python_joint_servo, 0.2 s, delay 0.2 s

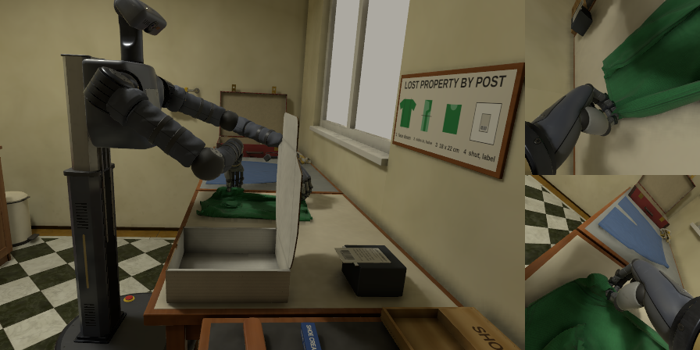R joints 55 6 -85 92 63 -54 -12, 367 178 50, 0 3 -100, -7 100 3, 0, tips 17 43 122, 21 58 126, 4 56 125, -12 52 122, -28 54 109. L joints 66 32 -83 63 93 -46 -56, 653 164 33, 19 14 -97, -28 96 9, 0, tips 17 -46 121, 21 -61 125, 4 -59 124, -12 -55 122, -27 -58 109. Torso joints 689. Base. Camera 495 -1186 442, 0 97 -23, 100 1 5
right.servo_j([0.962, 0.099, -1.482, 1.612, 1.091, -0.945, -0.204])
right.gripper.move(0.000)
right.move_thumb(0.017, 0.043, 0.122)
right.move_index(0.021, 0.058, 0.126)
right.move_middle(0.004, 0.056, 0.125)
right.move_ring(-0.012, 0.052, 0.122)
right.move_little(-0.028, 0.054, 0.109)
left.servo_j([1.159, 0.555, -1.448, 1.101, 1.620, -0.800, -0.976])
left.gripper.move(0.000)
left.move_thumb(0.017, -0.046, 0.121)
left.move_index(0.021, -0.061, 0.125)
left.move_middle(0.004, -0.059, 0.124)
left.move_ring(-0.012, -0.055, 0.122)
left.move_little(-0.027, -0.058, 0.109)
torso.move(0.689)
base.move(0.000, 0.000, 0.000)

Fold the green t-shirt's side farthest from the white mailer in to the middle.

right.servo_j([0.928, 0.212, -1.446, 1.702, 1.122, -0.872, -0.256])
right.move_thumb(0.018, 0.061, 0.114)
right.move_index(0.020, 0.042, 0.120)
right.move_middle(0.004, 0.049, 0.122)
right.move_ring(-0.012, 0.050, 0.122)
right.move_little(-0.028, 0.053, 0.109)
left.servo_j([1.209, 0.516, -1.514, 1.125, 1.500, -0.824, -0.822])
left.move_thumb(0.018, -0.060, 0.114)
left.move_index(0.020, -0.048, 0.121)
left.move_middle(0.005, -0.055, 0.122)
left.move_little(-0.027, -0.057, 0.109)
